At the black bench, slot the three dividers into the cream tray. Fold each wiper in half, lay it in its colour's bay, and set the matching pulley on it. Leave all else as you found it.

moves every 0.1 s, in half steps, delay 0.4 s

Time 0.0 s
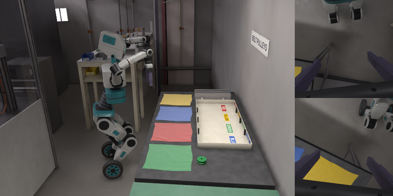C520 R497667794500600500482500598128e435623759 L495654883500600500482500598128e442602935

hold
R500496500 L500496500
R500488500e500488500 L500486500e500488500
R500474500e500474500 L500474500e500472500
R500462500e500462500 L500464500e500462500
R500454500e500456502 L500454500e500460498
R500448500e500454504 L500448500e500460496
R500454500e500458502 L500454500e500460498
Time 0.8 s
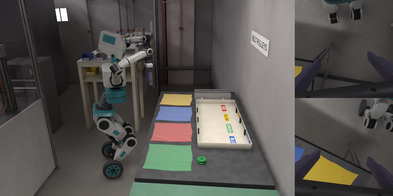C520 R497665794500600500482500598128e435622759 L495652883500600500482500598128e442601934

R500460500e500460500 L500460500e500460500
R500464500e500462498 L500464500e500460502
R500462500e500462500 L500462500e500460502
R500460500e500460500 L500460500e500460500
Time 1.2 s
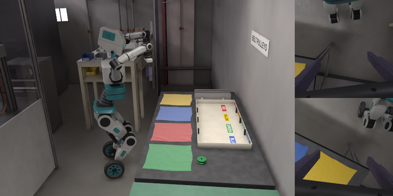C520 R497654794500600500482500598128e435613759 L495642883500600500482500598128e442593934

R500460500e500460500 L500460500e500460500
R500460500e500460500 L500460500e500460500
R500462500e500460500 L500462500e500460500
R500462500e500460500 L500460500e500460500
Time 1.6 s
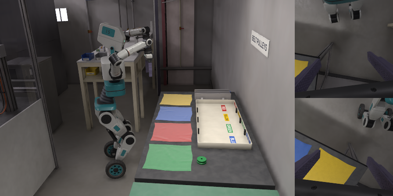C520 R497646794500600500482500598128e435604759 L495633883500600500482500598128e442584934

R500462500e500460500 L500462500e500460500
R500460500e500460500 L500460500e500460500
R500462500e500462498 L500462500e500460502
R500470500e500464496 L500470500e500460504
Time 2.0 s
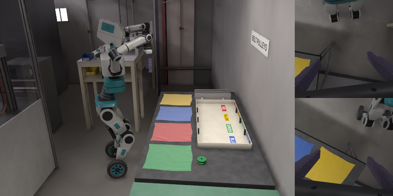C520 R497637794500600500482500598128e435595759 L495625883500600500482500598128e442575934

R500482500e500474496 L500482500e500468504
hold
hold
hold
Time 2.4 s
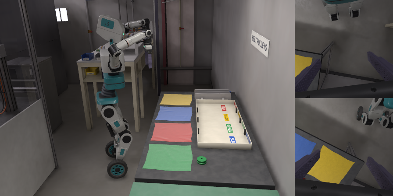C520 R497629794500600500482500598128e435587759 L495616883500600500482500598128e442566934

hold
hold
hold
B501500496
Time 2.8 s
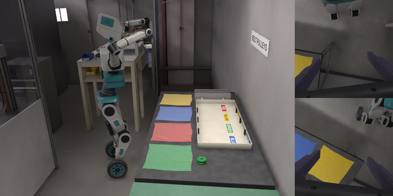C520 R497627794500600500482500598128e435584758 L495615883500600500482500598128e442562935

B501500489
B502500483
B503500477
B504500470
B504500464
R498500498 L500500498 B505500458
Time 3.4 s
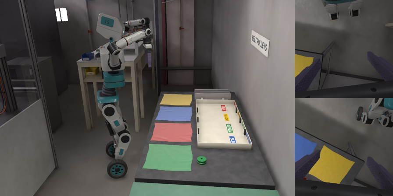C520 R496627792500600500483500599128e433583758 L495615882500600500483500599128e443562934

B506500453
B507499448
B507499443
B508500438
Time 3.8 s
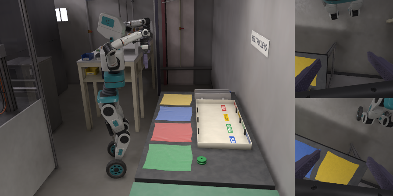C520 R490627785500600500492500600128e424583756 L497615874500600500492500600128e450562930

B508500434
L500498500 B509499430
B509499427
R498500498 B510499424
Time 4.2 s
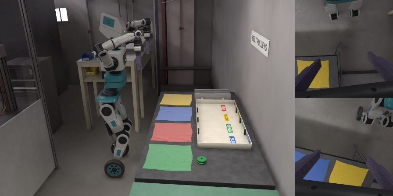C520 R477627772500600500508500600128e407584754 L498615859500600500508500600128e460562922

B510500421
L500500500 B510500419
B510499418
B510499417
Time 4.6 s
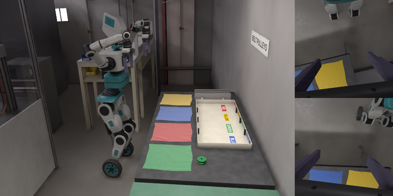C520 R456627759500600500529500596128e385584756 L495614839500600500529500596128e472562909

B510499416
B511499416
B511499417
B510499418
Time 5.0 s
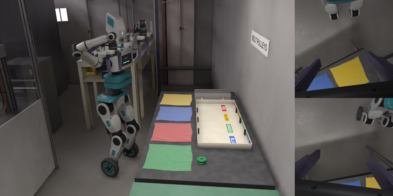C520 R430627749500600500551500586128e360584764 L487614818500600500551500586128e482562891

B510499419
B510500421
B509500424
B509499428
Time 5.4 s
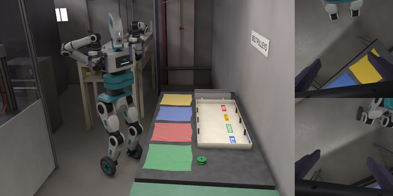C520 R400627747500600500572500570128e337584779 L474614798500600500572500570128e487562870

B509499431
B508500434
B508500438
B507499444
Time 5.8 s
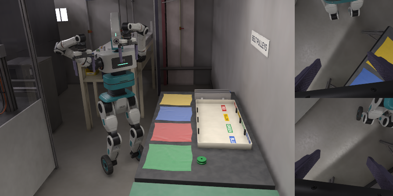C520 R373627751500600500586500550128e319584798 L456615783500600500586500550128e487562850

B506499449
R500500498 B506500454
B505500459
L504500500 B504500465
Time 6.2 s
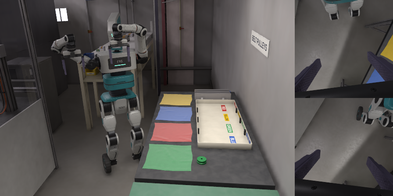C520 R352627760500600500595500532128e308584817 L440614774500600500595500532128e484562833

B504500471
R500500500 B503500477
B502500484
R502500500 B501500490
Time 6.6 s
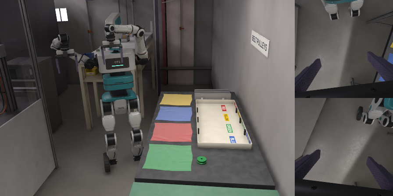C520 R338627769500600500598500518128e303584831 L427614770500600500598500518128e479562822

R502500500 B501500496
B505500500
B512500501
B520500500
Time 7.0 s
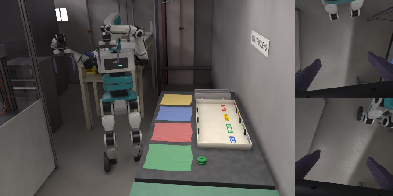C520 R331627774500600500599500510128e301584838 L420614769500600500599500511128e476562817

B528500499
B535500499
B541500500
B548500500
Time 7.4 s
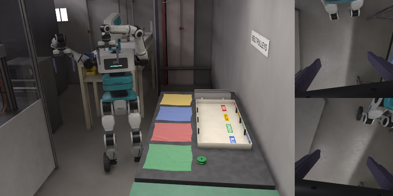C520 R331627772500600500600500510128e302583837 L420614767500600500600500510128e476562814

B554500500
B558500500
B562500500
B565500499
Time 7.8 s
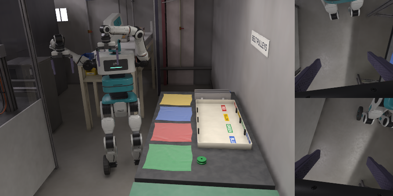C520 R332627757500600500600500510128e303583822 L421614752500600500600500510128e478562800

B568500499
B569500500
B570500500
B570500500
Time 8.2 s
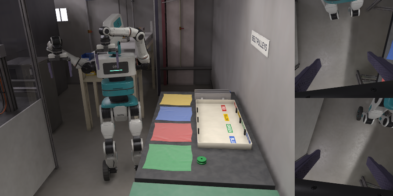C520 R335627732500600500600500510128e305583797 L424614727500600500600500510128e480562774

B568500500
B566500500
B564500499
B560500499
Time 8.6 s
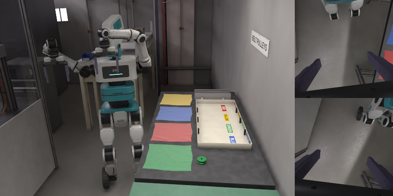C520 R338627702500600500600500510128e308583767 L427614696500600500600500510128e483562744

B555500500
B550500500
B544500500
B538500500
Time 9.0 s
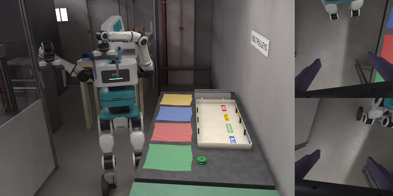C520 R341627672500600500600500509128e311583737 L430614667500600500600500510128e486562714

B531500500
B523500500
B515500500
B508500500
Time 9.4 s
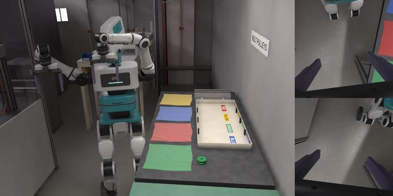C520 R343627650500600500600500509128e313583715 L432615644500600500600500509128e488562692

B503500503
B503500512
B507500525
R502500496 B512500538
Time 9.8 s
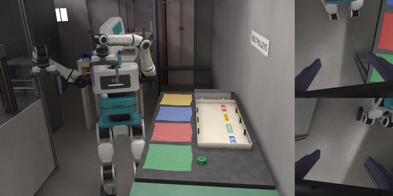C520 R344627639500600500600500509128e314583704 L433615633500600500600500510128e489562681

L504502496 B516501549
B519501557
R504500500 B520501565
L502500500 B522501571
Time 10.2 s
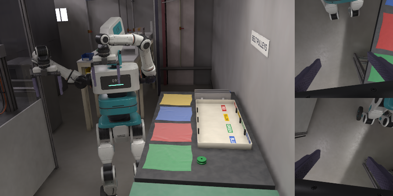C520 R347627634500600500599500513128e315583698 L436614632500600500599500513128e491562681

B523502574
R502500498 B523502574
B522501574
B521501571
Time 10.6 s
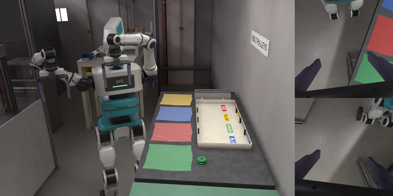C520 R366627612500600500595500530128e324583670 L454614625500600500595500530128e499562684

B520501565
B518501557
B515501549
R496500502 B512501539
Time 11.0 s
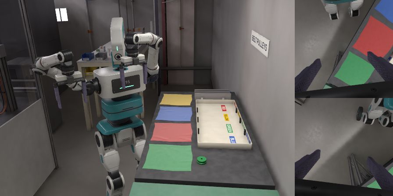C520 R396627589500600500586500551128e342583636 L479615622500600500586500551128e510562689

B508500527
L498500500 B504500514
R496500500 L496500498
hold
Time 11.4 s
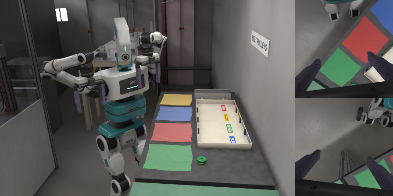C520 R423627576500600500576500565128e361583612 L498615624500600500576500566128e517562695

hold
L500500500
hold
hold
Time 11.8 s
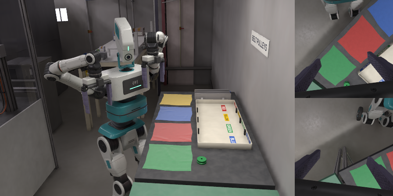C520 R431627574500600500572500569128e367583606 L504615625500600500572500569128e518562697

hold
hold
L504500500500498502500
L510500501500494504500
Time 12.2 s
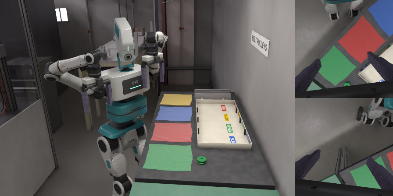C520 R430627574500600500572500569128e367583607 L503615625500600500572500569128e518562697

L516498501498490506500e526506506
L522498503497484508500e538508508
L530498504497480510500e545510511
L538498504497476512500e553514513
L546500505497472514500e561520516
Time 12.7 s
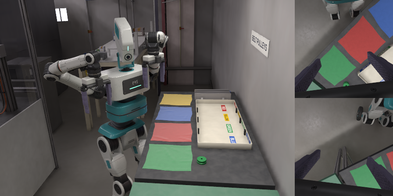C520 R430627574500600500572500569128e367583607 L505615625498600500570502572128e519562697

L554502505497468514500e569528520
L564506508497462516500e575534525
L571508511497456518500e578540533
L579512515497452520500e580548537
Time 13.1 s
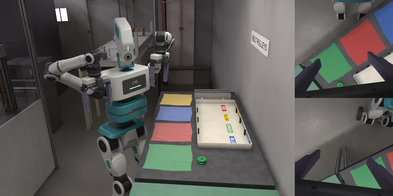C520 R430627574500600500572500569128e367583607 L512614626490599496557509582128e529565700

L589518520499448522500e581556543
L597526522499442522500e579564549
L604532529501438522500e572570557
L610538537502434524500e566576564
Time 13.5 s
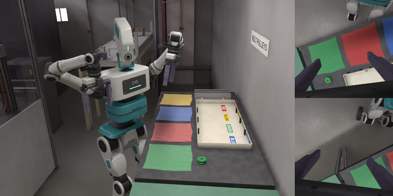C520 R430627574500600500572500569128e367583606 L526615627479597489527516595128e545572705

L617546546504430524500e557578572
L621554556506426524500e549584575
L622558568507422522500e537582587
L621564582509418523500e524578592
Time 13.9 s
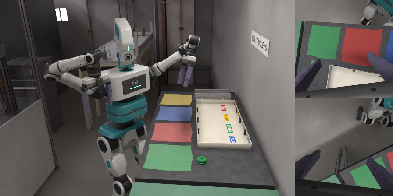C520 R430627574500600500572500569128e367584607 L549622633470593477480517596128e562586716

L620566594511416521500e510574597
L615570608513416521500e500568592
L606568621513416519500e488562595
L600566633513416515500e478552595
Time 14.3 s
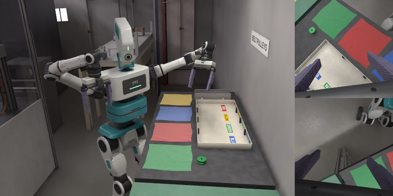C520 R430627574500600500572500569128e367584606 L575634646471588463428505569128e574604733

L589560640515416513500e466540594
L577552647515418511500e460532590
L566544653516420507500e455522583
L554536654516424505500e451510575
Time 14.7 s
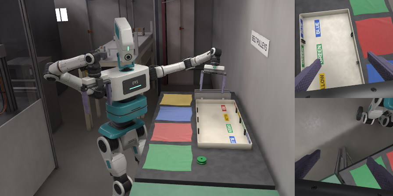C520 R430627574500600500572500569128e367584607 L601649671484588456401487511128e574619754

L543524649514430503500
L533514642514434499500
L523506636514440497500e451494551
Re498498498 L516498623512446497500e453486543
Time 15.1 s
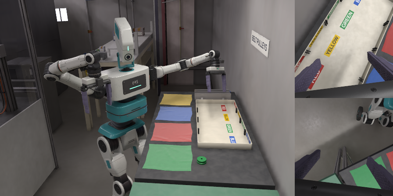C520 R430627574500600500572500569128e367583607 L617660704504592462416483449128e565626774

L509494609512452495500e456484535
L506490595512460495500e466486526
L503486578508468495500
L500488562506474494500
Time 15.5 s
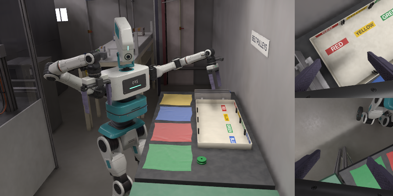C520 R430627574500600500572500569128e367583606 L624662735520595477450490414128e554627788

L499492544506482496500
L500494524504490498500
L501498512
L500500504500498500500
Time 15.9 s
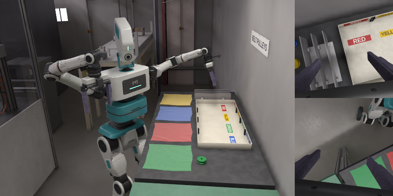C520 R430627574500600500572500569128e367584606 L625660754529595491476498403128e546623795

hold
hold
L501526512500500500475
L502550526500500500460
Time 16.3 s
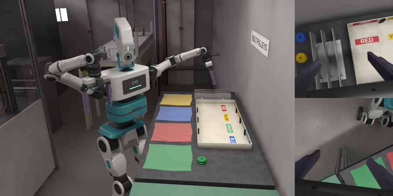C520 R430627574500600500572500569128e367584606 L625659759530595495483500401128e544623796

L502558530500500500460
L502554528500500500460
L502552524500500500460
L503552520500498500460
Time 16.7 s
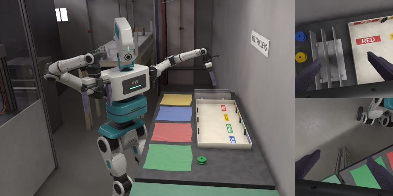C520 R430627574500600500572500569128e367584606 L626663761530595495484500401127e543622797

L501552514500498500471
L501550508
L500546502
L500546500
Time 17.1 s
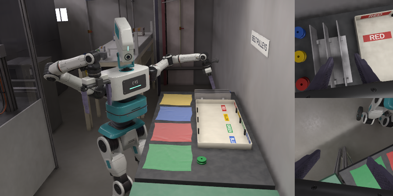C520 R430627574500600500572500569128e367584606 L626675767530595495484500401047e538621800

L500544500
L500544500
L500542500
L500538500
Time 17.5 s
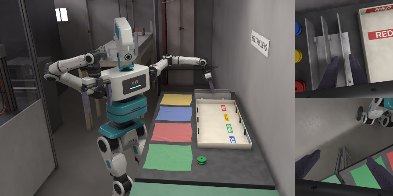C520 R430627574500600500572500569128e367584606 L626686768530595495485500401028e537621801

L500522500e502510500
Le498508502
L500500498
hold
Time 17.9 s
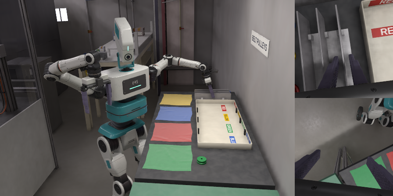C520 R430627574500600500572500569128e367584606 L627695769530595495485500401028e537621800

L500500500500500500471
hold
hold
hold
hold
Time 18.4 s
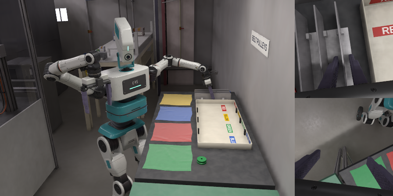C520 R430627574500600500572500569128e367584606 L626697768530595495485500401028e537622800

hold
hold
hold
L500484500
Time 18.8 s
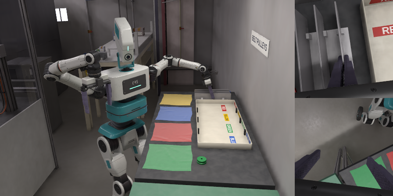C520 R430627574500600500572500569128e367584606 L626697769530595495485500401003e537622800

L500470500
L500462500
L500462498
L499462492
L499462486
L498468476
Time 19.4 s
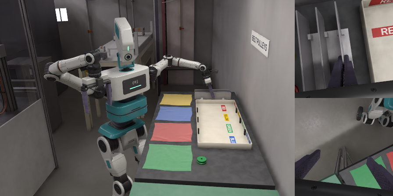C520 R430627574500600500572500569128e367584606 L626694769530595495485500401004e537622800

L498476466
L499486456
L495496448
L494498435
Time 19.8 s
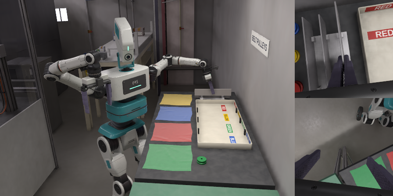C520 R430627574500600500572500569128e367584606 L626686767530595495485500401004e537621800

L493500421
L494500411
L492500407
L490500407
